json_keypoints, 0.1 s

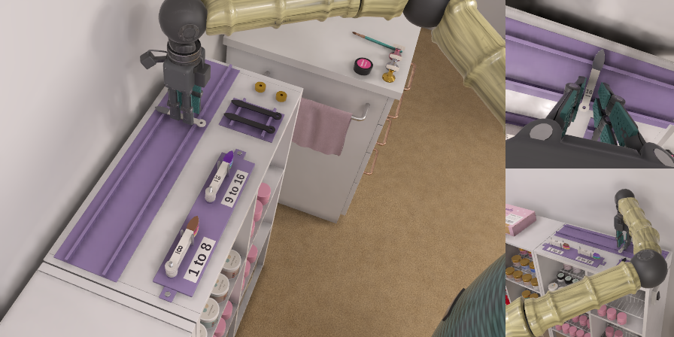R 836 -38 39, 0 0 -100, 32 -95 0, 24. Camera 289 515 862, 33 -51 -79, -77 -63 9
{"arm": {"points": [835.9, -37.8, 158.9, 828.4, -16.7, 39.0, 842.6, -58.7, 38.9]}}

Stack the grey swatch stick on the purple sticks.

{"arm": {"points": [835.8, -38.2, 158.4, 828.1, -17.0, 38.5, 842.4, -59.0, 38.4]}}
